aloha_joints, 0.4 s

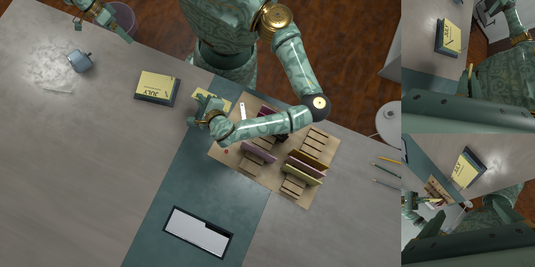R joints 86 65 -48 122 -89 103 -138, 415 -189 986, -12 62 -77, -28 -77 -57, 110. L joints 104 61 -89 105 -60 90 -56, 442 163 945, -39 -76 -51, -74 -8 67, 4. Torso joints 183. Base. Camera 765 429 1991, -20 -17 -96, -59 81 -2
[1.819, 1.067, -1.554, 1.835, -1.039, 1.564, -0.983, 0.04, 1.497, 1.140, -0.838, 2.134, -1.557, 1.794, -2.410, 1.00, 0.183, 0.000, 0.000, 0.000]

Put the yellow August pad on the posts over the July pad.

[1.703, 0.776, -1.570, 1.649, -0.824, 1.437, -0.838, 0.00, 1.498, 1.141, -0.836, 2.135, -1.555, 1.794, -2.410, 1.00, 0.183, 0.000, 0.000, 0.000]
